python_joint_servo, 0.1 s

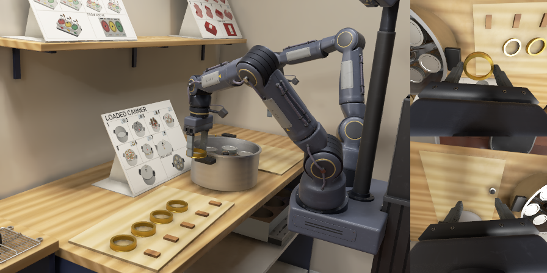R joints -15 14 -29 92 -14 72 -18, 431 -338 232, 0 0 -100, -17 99 0, 76. L joints 16 32 35 92 -40 72 28, 489 194 169, 0 0 -100, 5 100 0, 70. Torso joints 537. Base. Camera -241 1505 613, 46 -85 -25, -87 -49 7
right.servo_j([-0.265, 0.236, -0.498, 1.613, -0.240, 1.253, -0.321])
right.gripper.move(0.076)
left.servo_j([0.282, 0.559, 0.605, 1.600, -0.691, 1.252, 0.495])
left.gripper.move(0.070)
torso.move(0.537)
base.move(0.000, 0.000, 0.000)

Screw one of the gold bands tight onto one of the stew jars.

left.servo_j([0.143, 0.587, 0.532, 1.527, -0.651, 1.290, 0.867])
left.gripper.move(0.058)
